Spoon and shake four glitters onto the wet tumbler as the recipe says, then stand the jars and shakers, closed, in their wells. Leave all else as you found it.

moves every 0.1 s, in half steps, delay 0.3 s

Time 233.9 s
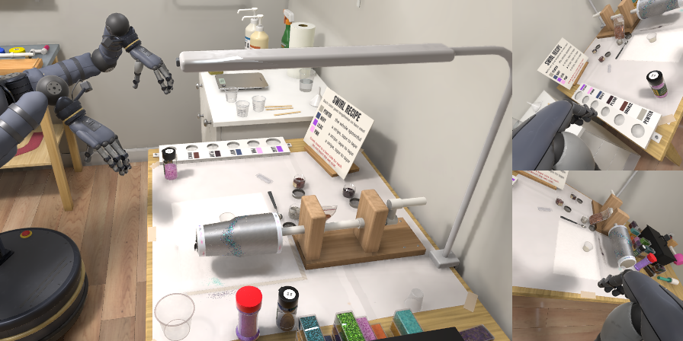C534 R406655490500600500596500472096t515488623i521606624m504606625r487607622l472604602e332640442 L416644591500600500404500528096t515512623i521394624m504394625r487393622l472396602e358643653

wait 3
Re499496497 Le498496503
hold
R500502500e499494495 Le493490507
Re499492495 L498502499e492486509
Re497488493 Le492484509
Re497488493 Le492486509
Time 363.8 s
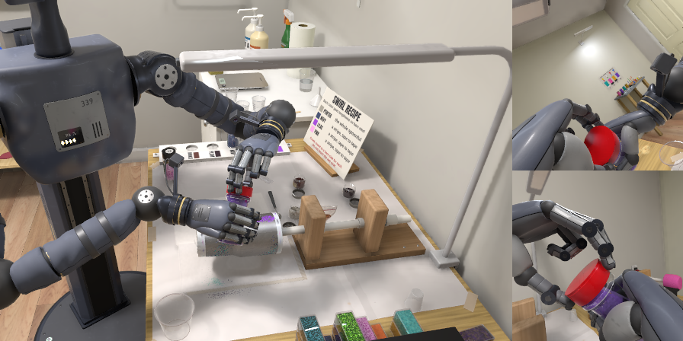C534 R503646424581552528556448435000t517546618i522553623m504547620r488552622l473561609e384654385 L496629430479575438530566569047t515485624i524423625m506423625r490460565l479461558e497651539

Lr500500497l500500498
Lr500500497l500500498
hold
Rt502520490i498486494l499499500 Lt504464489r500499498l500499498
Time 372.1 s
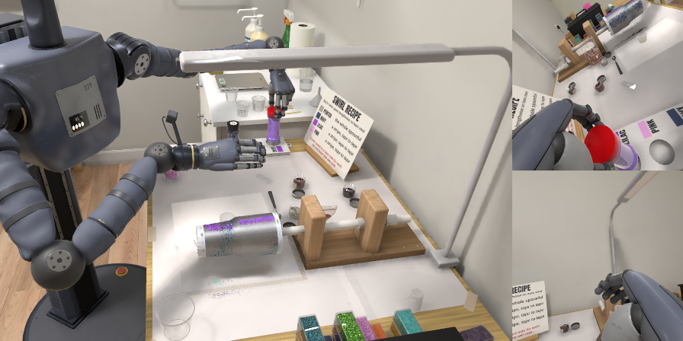C534 R499639481562552559577448464071t515504624i522590625m504590625r487590622l473590609e410651395 L522664595494600497464500593045t515484624i524423625m506424625r490457556l478459551e444630611

hold
L500498500
L500500500t505464489i498520495
L501506498
L503510499501500503500
L502510501
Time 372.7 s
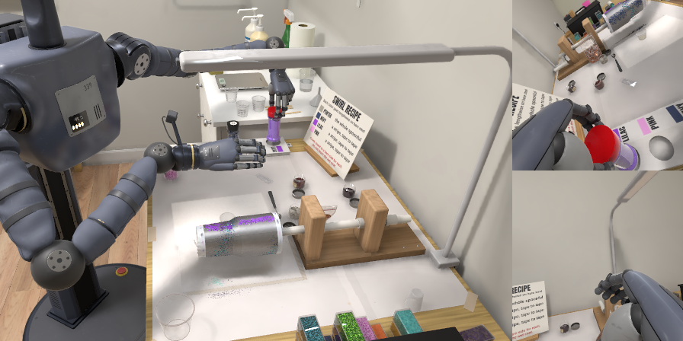C534 R498639481562552559577448464071t515503624i522590625m504590625r487590622l473590609e410651395 L522665596494600498464500593045t515484624i524423625m506424625r490457556l478459551e444630611

L500508500
L498510499
L500510500
L500510500t502464489m499517495
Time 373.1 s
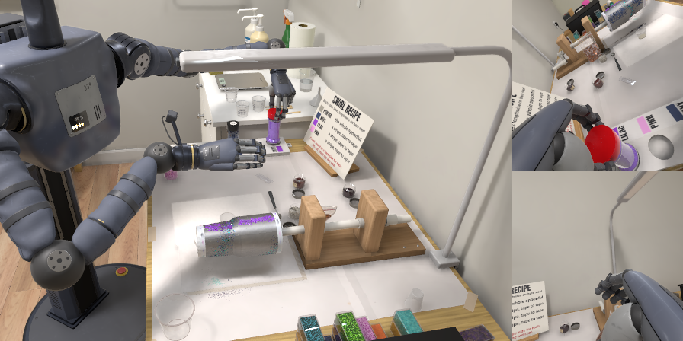C534 R499639481562552559577448464071t515504624i522590625m504590625r487590622l473590609e410651395 L523667596493600498464499593045t517484624i524424625m506424625r490457556l478459551e445630611

L500510500
L500510500
L500508500
hold
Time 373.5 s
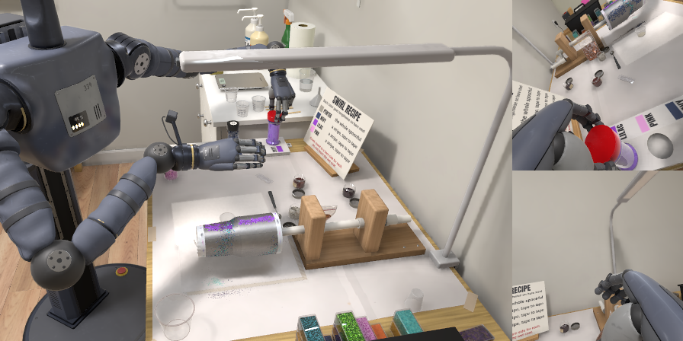C534 R499639481562552559577448464071t515504624i522590625m504590625r487590622l473590609e410651395 L523669596493600498464499593045t517484624i524424625m506424625r490457556l478459551e444631610

hold
hold
Lt500477496i498512498m500510498
Lt500496500i500502500m500502500
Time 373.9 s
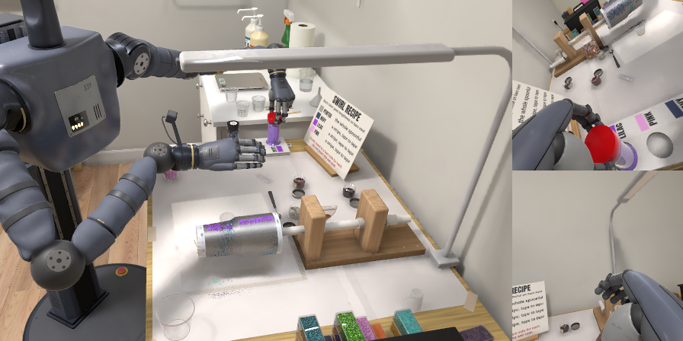C534 R498639481562552559577448464071t515504624i522590625m504590625r487590622l473590609e410651395 L523670596493600498464499593045t517484624i524424625m506425625r490457556l478459551e444631610

Lt500501500i500499500m500499500
Lt500502500i500497500m500497500
Lt500502500i500496500m500496500
Lt500505499i500494500m500494500r500501501l500501501
Lt499510499i500490500m500490500r500501502l501503503
Lt499507500i500493500r500502506l500502505
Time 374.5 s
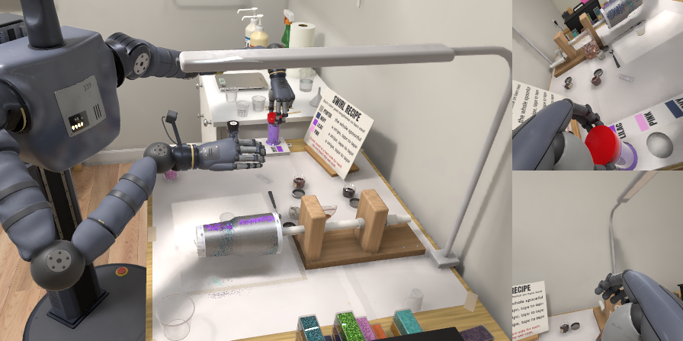C534 R498639481562552559577448464071t515504624i522590625m504590625r487590622l473590609e410651395 L523671596493600498464499593052t517488625i524421625m506421625r490457556l478459551e444631610

Lr500501504l500501504
Lt499500500m501498500r500501506
L500496500r500501505l501500502
L500488500r500501503
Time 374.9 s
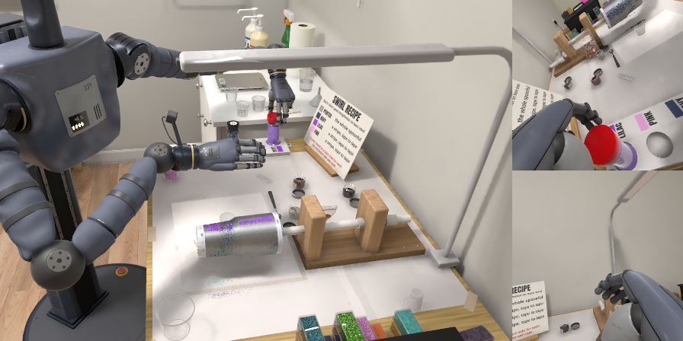C534 R498639481562552559577448464071t515504624i522590625m504590625r487590622l473590609e410651395 L523671596493600498464499593069t516496624i524412625m506412625r490459560l478461555e444631610

L500478500r500500502l501500502
L500466500l500500502
L500460500
L500466500499500502500l500500501
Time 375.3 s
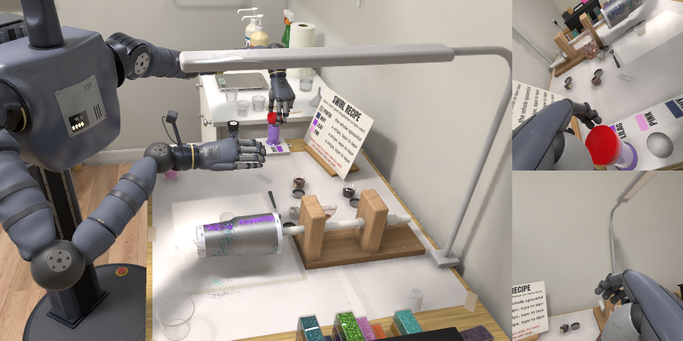C534 R498639481562552559577448464071t515504624i522590625m504590625r487590622l473590609e410651395 L523668596493600498464499593069t515496624i524412625m507411625r490460565l479461558e445630610

L500480500
L500492500
hold
hold
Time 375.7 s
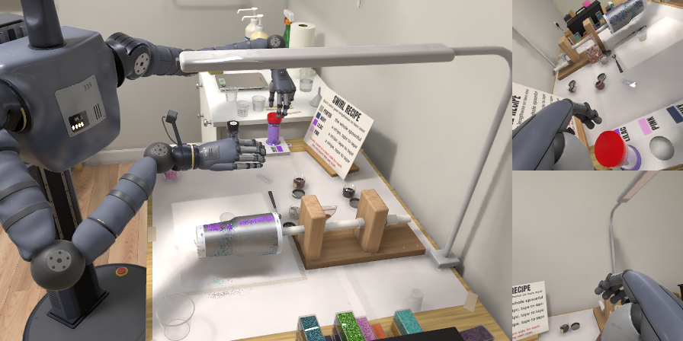C534 R498639481562552559577448464071t515504624i522590625m504590625r487590622l473590609e410651395 L523662596492600498464499593069t515496624i524412625m507411625r490460566l479461559e446628611

L505498489t500492500i500507500m500507500
R498500499 L512498477500502500500t500487500i500512500m500512500
R497500498499502502500 L522500460499504502500t500487500i500512500m500512500
R496500495 L529500445497506501500t500497500i499501500m500501500e529478494
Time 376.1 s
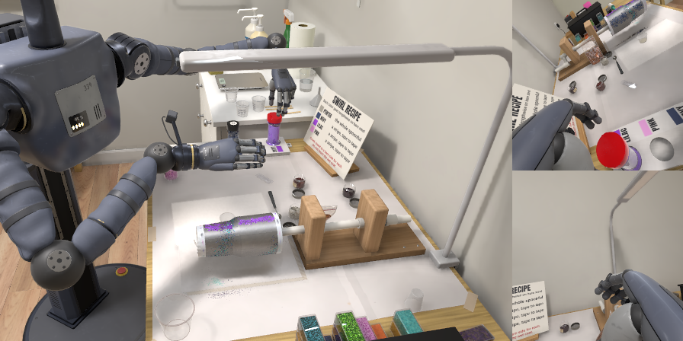C534 R498639481562552559577448464071t515504624i522590625m504590625r487590622l473590609e410651395 L523661595492600498464499593066t515494624i524414625m507413625r490460566l479461559e446628611

L532498440497506501500t501486498i499506499m500506498r500500498l500499499
R497498498499502502500 L531498442499504502500t500498500i500503500m500504500r499500500l500500501
R497498498 L525498455497504501500i500501500m500501500r500500501l500500501
L516500470t500489498i500507499m500506499r500500499l500500499
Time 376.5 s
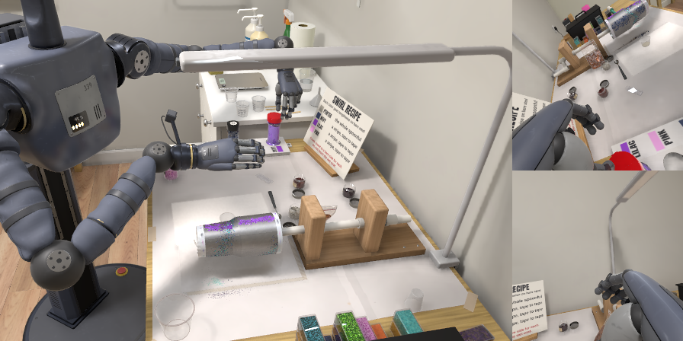C534 R498639481562552558577448463071t515503624i522590625m504590625r487590622l473590609e410651395 L529661584491600497468500595043t515481624i523423625m507423625r490460566l479461559e452624609

R498500499 L508502484t500501500i500500501m499500500r501500500l501500500
L503500495500500500500t500493499i500504500m500505499r500500499l501500499
L500500500t499506501i500497500m500498501r500500501l500500501
hold
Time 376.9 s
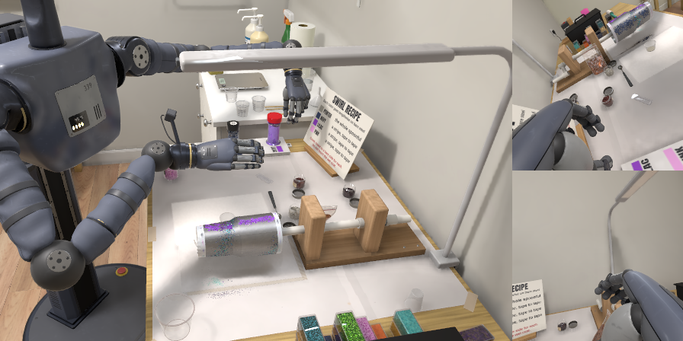C534 R497639480562553557578449463071t515504624i522590625m504590625r487590622l473590609e410651395 L533661577490599496470501595029t516473623i524429625m506428624r490460565l479461559e457623607

Li500498500 B501500499
B508500493
B520500482
B534499469
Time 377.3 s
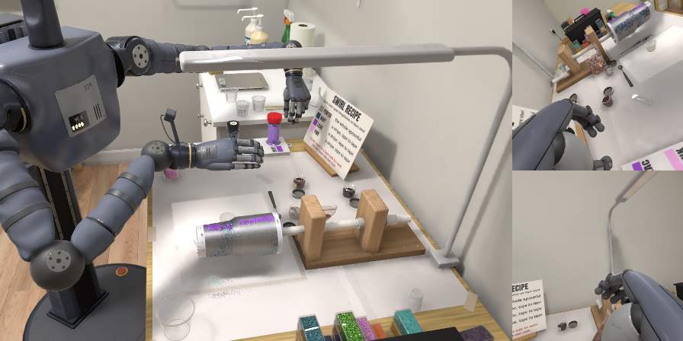C534 R497639480562553557578449463071t515503624i522590625m504590625r487590622l473590609e410651394 L533661577490599496470501595037t515478624i524427625m506427625r490460566l478461560e457624606

L508502491 B546498458
B554498452
R501502494 L503500495 B558497450
B558497449
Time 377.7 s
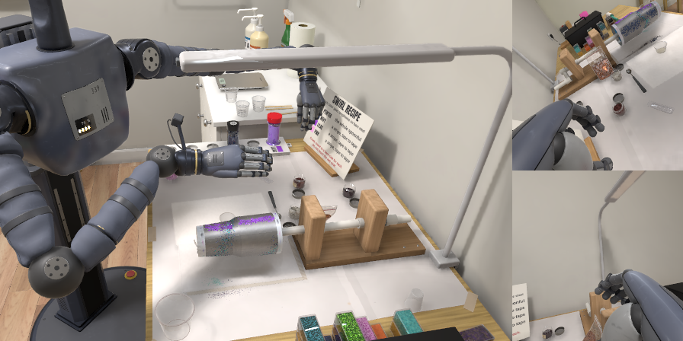C534 R507639464567553552574449457071t515503624i522590625m504590625r487590622l473590609e413651385 L551661556490599497478501598037t515479624i524427625m506427625r490460566l478461560e478624592

B554497453
B546498461
L496498502 B535499470
R495496504500500500500 B522499482
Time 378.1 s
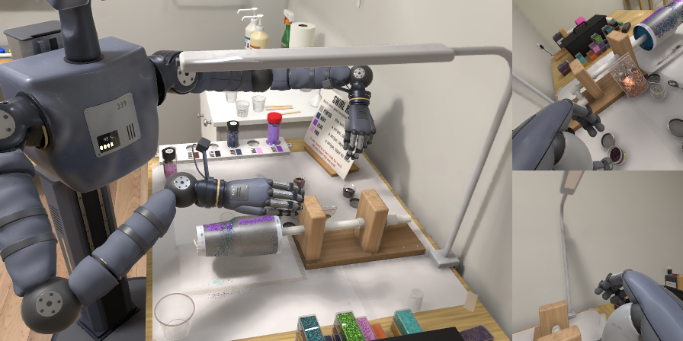C534 R522639430574553541567449446071t515503624i522590625m504590625r487590622l473590609e417651367 L580661515489599499494500600037t515479624i524427625m506427625r490460566l478461560e513624562

R496496507 B509500492
R496496507 L495496509
R496496507
hold
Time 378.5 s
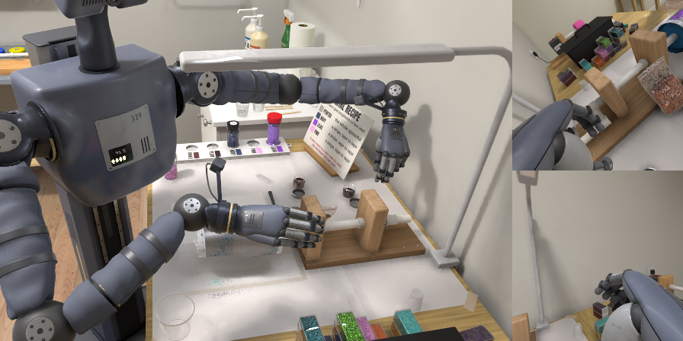C534 R527639415576553537563450441071t515504624i522590625m504590625r487590622l473590609e418651360 L590661496489599500500500600037t515479624i524427625m506427625r490460566l478461560e526624548

hold
hold
hold
hold
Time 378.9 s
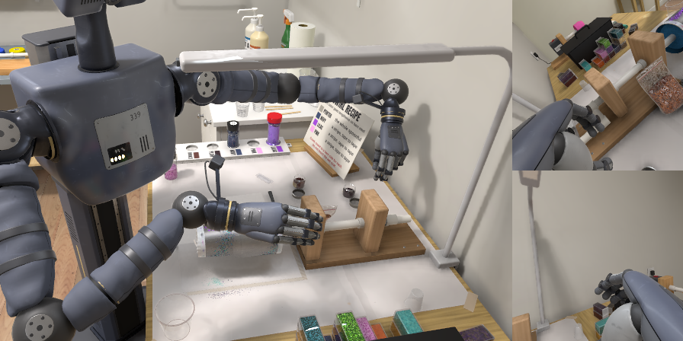C534 R527639416576553536563449441071t515504624i522590625m504590625r487590622l473590609e418651360 L590661497489599499500501600037t515479624i524427625m506427625r490460566l478461560e526623549

hold
hold
L505506489507498500500
L511512478514496499500
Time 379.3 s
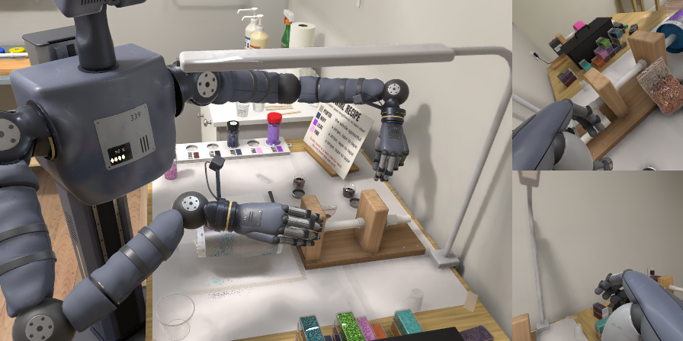C534 R527639416576553536563449441071t515504624i522590625m504590625r487590622l473590609e418651360 L590661497489599499500501600037t515479624i524427625m506427625r490460566l478461560e526623548

L519518465523494497500
L526526453533490497500
L531532442538488495500
L533532438541488495500
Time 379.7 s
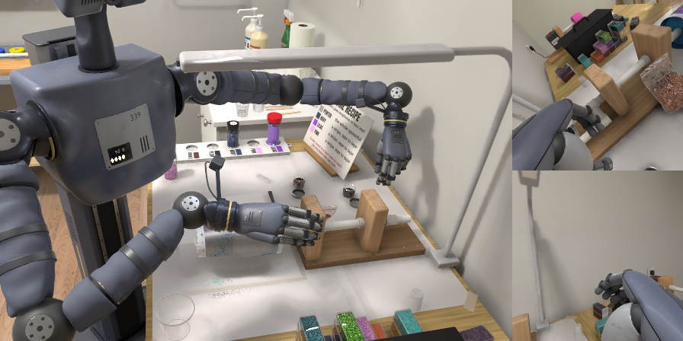C534 R527639416576553536563449441071t515504624i522590625m504590625r487590622l473590609e418651360 L593664492490599513496487599037t515479624i524427625m506427625r490460566l478461560e529624544

L535532439542488493500
L535532439542490493500
L533534443539490493500
L531532446536490494500
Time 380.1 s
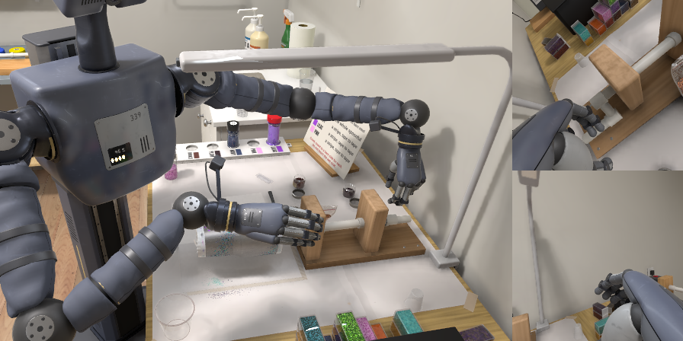C534 R527639416576553536563449441071t515504624i522590625m504590625r487590622l473590609e418651360 L601672480491590542486457589037t515479624i524427625m506427625r490460566l478461560e537628525

L522524460526492495500
L513514475516496496500
L505508489508498498500
hold
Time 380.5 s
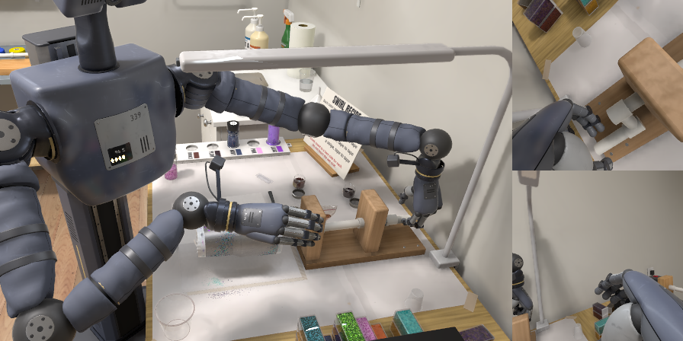C534 R527639416576553536563449441071t515504624i522590625m504590625r487590622l473590609e418651360 L606676471490579560479439577037t515479624i524427625m506427625r490460566l478461560e543627503

hold
hold
L499508506
L497516512
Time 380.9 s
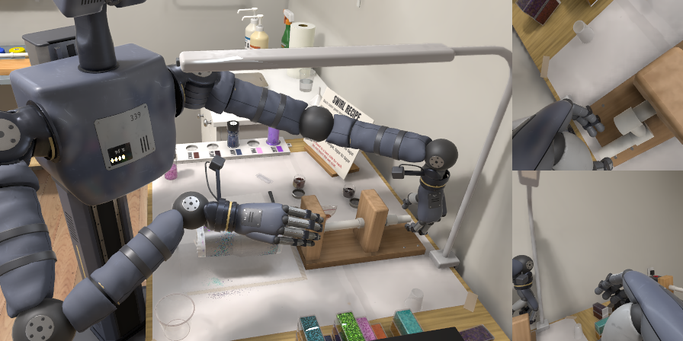C534 R527639416576553536563449441071t515504624i522590625m504590625r487590622l473590609e418651360 L607677470490577563478437574037t515479624i524427625m506427625r490460566l478461560e543626499

L496524521
L496530526
L495528523
L498520515t500496500i500503500m500504500
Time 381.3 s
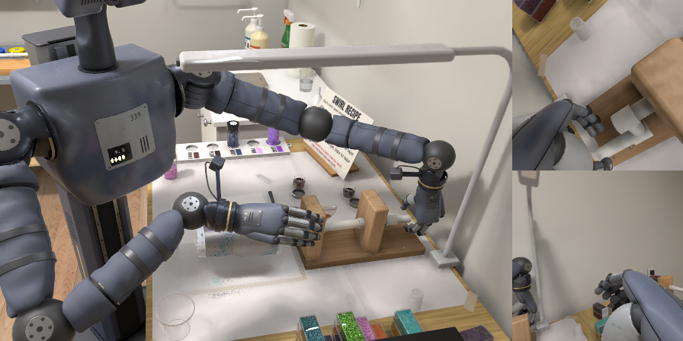C534 R527639416576553536563449441071t515504624i522590625m504590625r487590622l473590609e418651360 L606681472490577563478437574037t515479624i524427625m506427625r490460566l478461560e542628502

L499510509t500495500i500504500m500505500
Li500504500m500505500
Lt500497500i500504500m500505500
Lt500497500i500504500m500505500
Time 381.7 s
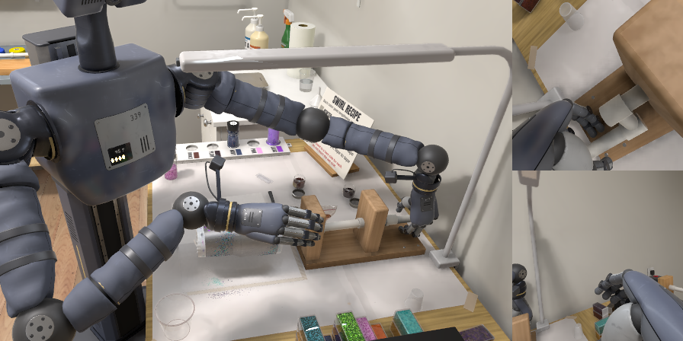C534 R527639416576553536563449441071t515504624i522590625m504590625r487590622l473590609e418651360 L606685476490577563478437574031t515476624i524430625m506430625r490460566l478461560e541630505

Lt500497500i500504500m500505500
Lt500497500i500504500m500500499
Lt500497500i500504500m500499499
Lt500497500i500504500m500499500
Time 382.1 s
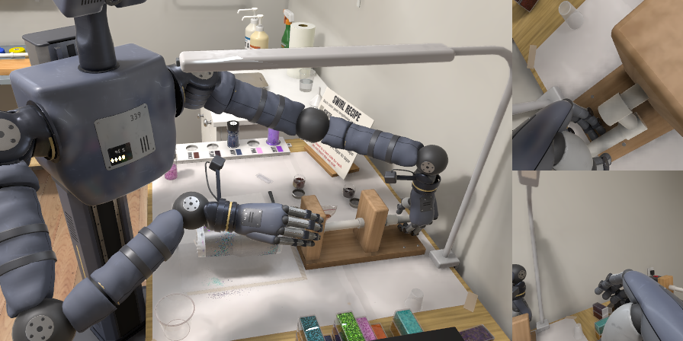C534 R527639416576553536563449441071t515504624i522590625m504590625r487590622l473590609e418651360 L606685476490577563478437574022t515472624i524435625m506435626r490460566l478461560e541630505

Lt500496500i500499500
Lt500499500i500501500
Lt501496499i499504499m500502499r500500499l501500499
Lt501492497i499507498m500504498r500500497l501500497
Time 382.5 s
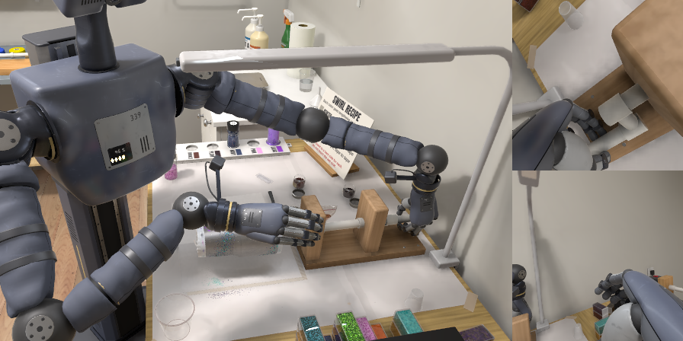C534 R527639416576553536563449441071t515504624i522590625m504590625r487590622l473590609e418651360 L606685476490577563478437574019t515470624i524436626m506434625r490460566l478461560e541630505

Lt501490497i499507498m500505498
Li499507498r500500497l501500497
L499500497494500499500r500500497
L500502496486500496500r500500497l500500498
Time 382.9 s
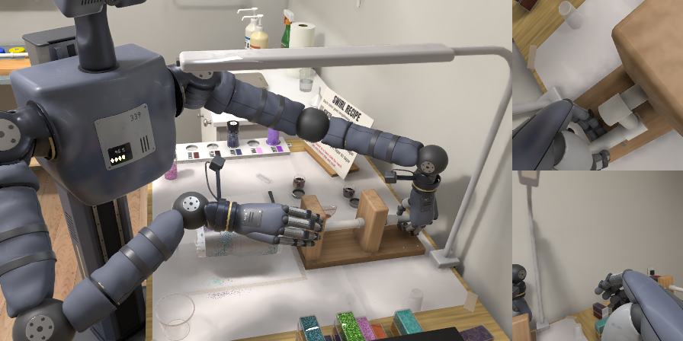C534 R527639416576553536563449441071t515504624i522590625m504590625r487590622l473590609e418651360 L606685476490577563478437574017t515468624i524437625m507435625r490460563l479461557e541630505

L501504494473500495500r500500497l500500498
L500506493464500494500
L501506491459500491500t501490497r500499497l500499498
L502506489456500492500
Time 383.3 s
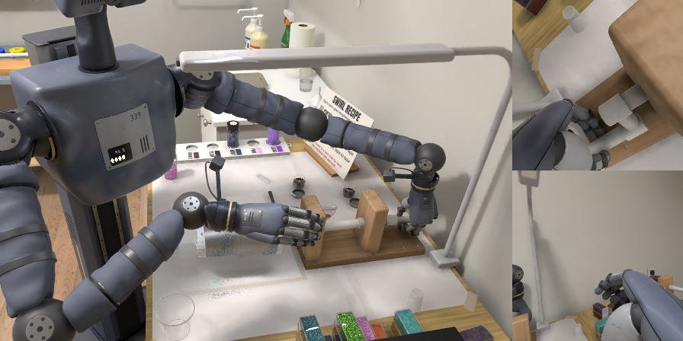C534 R527639416576553536563449441071t515504624i522590625m504590625r487590622l473590609e418651360 L606686475492584554477446581017t515469624i524438625m507436624r490460560l479461554e540632509

L502506489454500491500
L502504489454500491500r499499498l500499499
L502504489456500492500
L500504488456500492500
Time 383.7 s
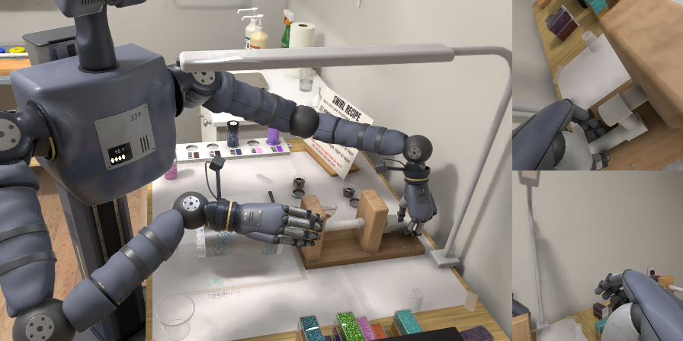C534 R527639416576553536563449441071t515504624i522590625m504590625r487590622l473590609e418651360 L607688471499598519474481595017t515469624i524438625m507436624r490459558l479460552e535636521

L501502487454500491500r500498499l500499499
L501502487456500492500
L502500489459500491500
L501500491460500492500
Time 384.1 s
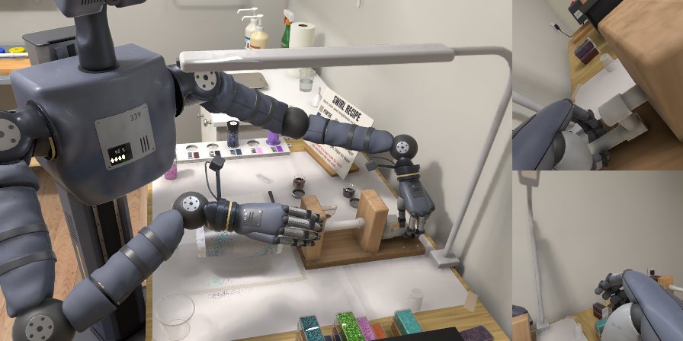C534 R527639416576553536563449441071t515504624i522590625m504590625r487590622l473590609e418651360 L607689468505599489474512596017t515469624i523438625m507436624r490458556l478459551e529642527

L501500491471500494500
L501502494482500496500t501492498i500505499m500502500
Lt500498500i500502500m500501500
L498502499497500501500t500501500i500499500m500499500
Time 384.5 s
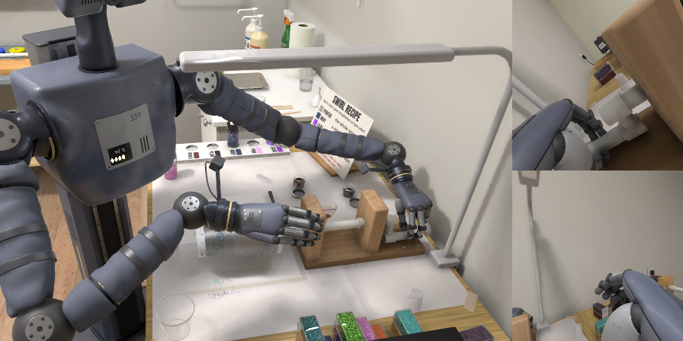C534 R527639416576553536563449441071t515504624i522590625m504590625r487590622l473590609e418651360 L608688465511592462475540588017t515469624i524438625m507436624r490457556l478458551e525649526

Lt500502500i499498500m500498500
L500502500500500500500t500503500i500497500m500496500
Lt500504500i500496500m500496500
Lt500506500i500494500m500496500r500502504l500502504
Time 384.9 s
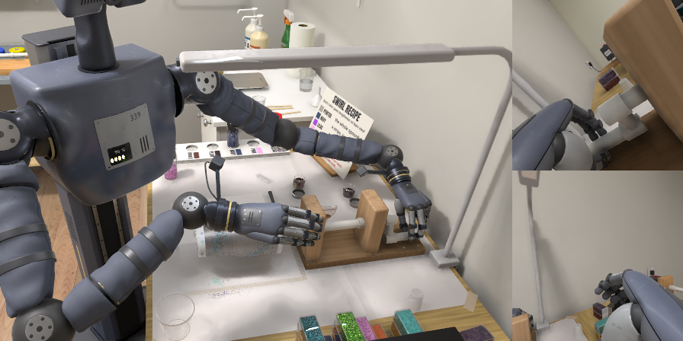C534 R527639416576553536563449441071t515504624i522590625m504590625r487590622l473590609e418651360 L608688464511590458475544586020t515470624i524436626m507435625r490457556l478458551e524650525

Ll500501503
Lr500502506l501502505
Lt500502500l500500503
Li500499500r500500504l500500503
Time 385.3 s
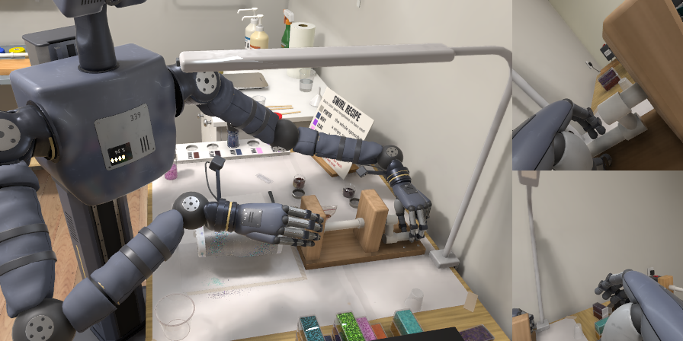C534 R527639416576553536563449441071t515504624i522590625m504590625r487590622l473590609e418651360 L608688464511590458475544587031t515476624i524430626m507430625r490459559l478459554e524650525

L498492503t501502501r500500502l500500502
L496482507r500500502
L496470514m500499500r500500502l501500501
L496462518l501500501e500482531
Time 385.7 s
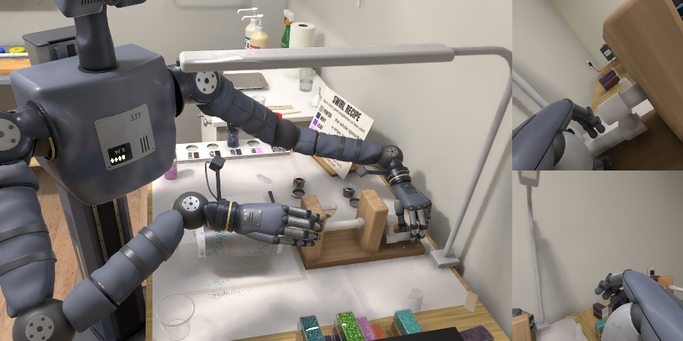C534 R527639416576553536563449441071t515504624i522590625m504590625r487590622l473590609e418651360 L608687465511590458475544587034t515478624i524429626m507429625r490459564l478460558e524650526

L496466514t500499500
L496478510l500501501
L498488503
L499496502
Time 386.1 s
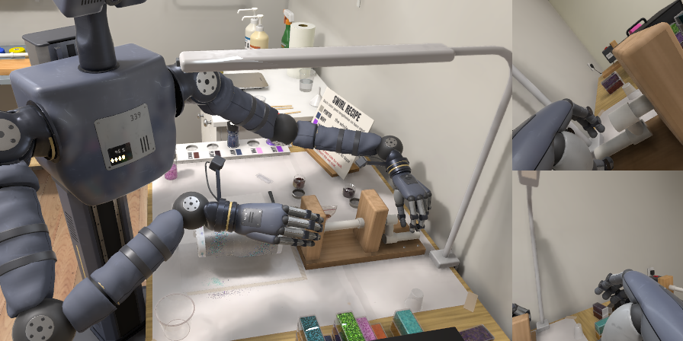C534 R527639416576553536563449441071t515504624i522590625m504590625r487590622l473590609e418651360 L607681468512590458475543587035t515478625i524429626m507429625r490459566l479460559e524647531

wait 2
Lt499501500i500498500m499501500
L500500500t499508501i499490502m499508496
Lt500520501i496478501m498522479
Lt500529499i494473498m500526459
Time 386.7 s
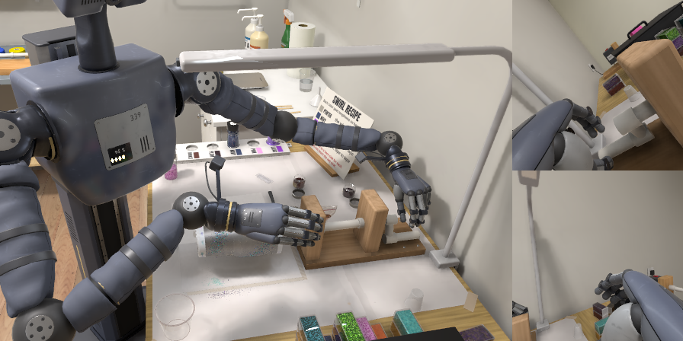C534 R527639416576553536563449441071t515504624i522590625m504590625r487590622l473590609e418651360 L607679468512590458475544587034t515478625i524428626m507428625r490459566l478461559e523647532

Lt500526497i494478496m502517461
Lt500515497i495488497
Lm500502492
Li499499500m500500495
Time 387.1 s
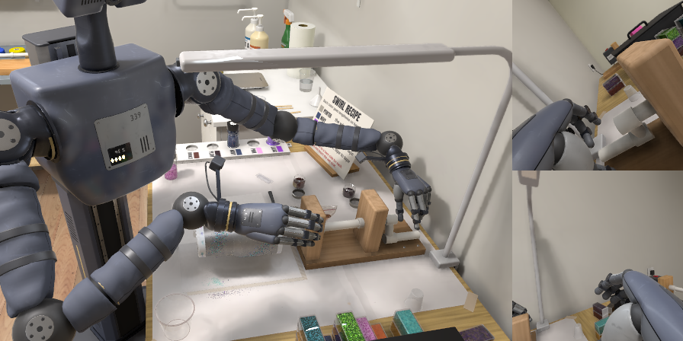C534 R527639416576553536563449441071t515504624i522590625m504590625r487590622l473590609e418651360 L607679468511590458475544587059t515503625i519402626m506455592r490459566l478461559e523647532

Lm500499496
R495500492 L496492495502500501500t500492501i500508502
R488500481 L490480489505500503500t500489501i500512501
R475502461501500498500 L478462479510500506500t500487501i500512501
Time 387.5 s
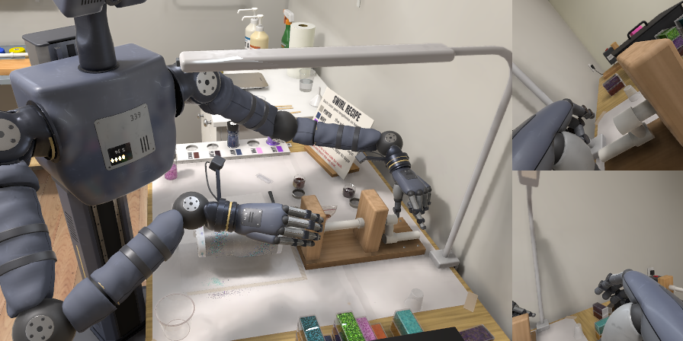C534 R527639416576553536563449441071t515504624i522590625m504590625r487590622l473590609e418651360 L607679468512590458475544587071t515512623i515395624m506457576r490459566l478461559e523647532

R460502438502500497500e435490465 L464440466517500510500t500490497i500507498
R452502421502502497500e418482457 L456424457522498511500t500490492i500507492
R447502414502502497500e409478461 L454416453523498512500t500494499i500504500m500500499
R449502415502502497500e405478468 L454418453522498514500t500501501i500499499m500499500
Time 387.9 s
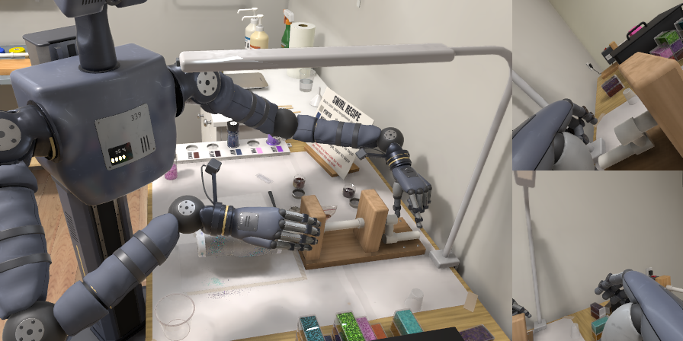C534 R523639410577553536563449441071t515504624i522590625m504590625r487590622l473590609e409650355 L604674465508593463474538589051t515499624i515409626m506457574r490459566l478461559e524642536

R451504419502500497500e410476475 L454422456519498514500t500500496i500501495m500500501
R459504433502500497500e424478482 L462436463516498512500t500498499i500502499m500500501
R471502452e448484489 L475454475514498508500t500495501i500506498m500500498r500500498l501500498
R485500474e472492497 L485474486t500500498i500500497m500500499r500501500l501500500
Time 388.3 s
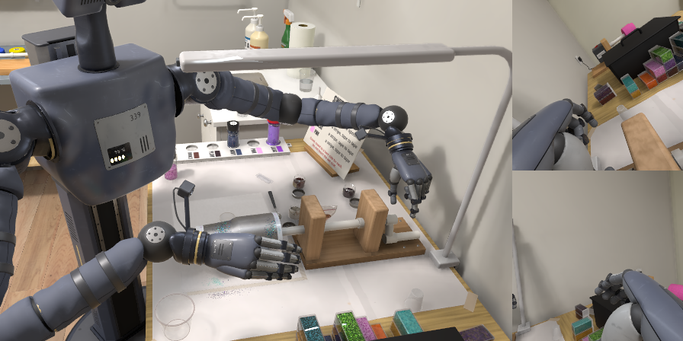C534 R512640391579550536561448440071t515504624i522590625m504590625r487590622l473590609e389645348 L593656455500598480470519593043t515493622i515413623m506456574r490459566l478461559e530632537

R496500491e489496498 Lt500500498i500499500r500500501
Re498498499 L500500500t500497497i500502501m500500499r500500499l500500499
Lt500501499i500500499m500500501r500500501l500500501
L501498498502500501500t500498500i500503498m500500499r500500499l500499500
